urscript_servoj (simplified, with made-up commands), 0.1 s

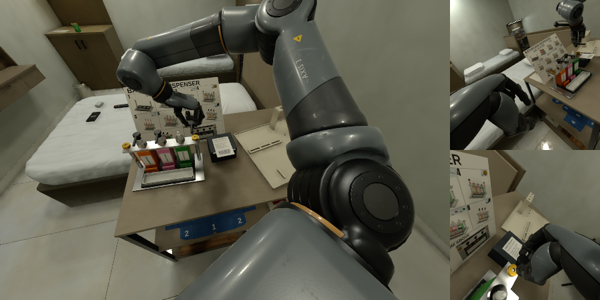R joints 113 56 -112 82 -79 106 -35, 542 -223 222, 0 -1 -100, -31 -95 1, 15, tips 16 32 123, 25 65 125, 6 62 124, -14 43 56. L joints 61 74 -32 70 121 -86 -28, 617 355 304, -16 -30 -94, -68 72 -12, 12, tips 17 -26 124, 25 -67 125, 6 -44 75, -13 -40 66. Torso joints 612. Base. Head -38 48. Camera 113 -49 565, 53 -41 -74, -62 -79 0
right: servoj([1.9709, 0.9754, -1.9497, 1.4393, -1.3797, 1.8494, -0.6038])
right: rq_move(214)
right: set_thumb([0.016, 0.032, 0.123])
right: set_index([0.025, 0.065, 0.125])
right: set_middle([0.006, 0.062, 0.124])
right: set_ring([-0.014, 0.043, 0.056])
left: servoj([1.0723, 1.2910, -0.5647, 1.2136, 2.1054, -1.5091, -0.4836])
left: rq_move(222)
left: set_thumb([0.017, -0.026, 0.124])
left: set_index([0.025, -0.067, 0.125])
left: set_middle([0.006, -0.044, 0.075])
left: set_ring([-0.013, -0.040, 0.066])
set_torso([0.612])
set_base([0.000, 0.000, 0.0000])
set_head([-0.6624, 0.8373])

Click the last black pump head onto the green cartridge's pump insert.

right: servoj([2.0169, 0.8390, -1.9960, 1.3136, -1.2762, 1.8575, -0.6061])
right: rq_move(252)
right: set_thumb([0.022, 0.067, 0.106])
right: set_index([0.023, 0.044, 0.117])
right: set_middle([0.006, 0.045, 0.116])
right: set_ring([-0.013, 0.043, 0.056])
left: servoj([1.0737, 1.2906, -0.5650, 1.2156, 2.1050, -1.5088, -0.4805])
left: set_index([0.026, -0.066, 0.125])
left: set_middle([0.006, -0.043, 0.075])
set_base([0.000, 0.000, -0.0002])
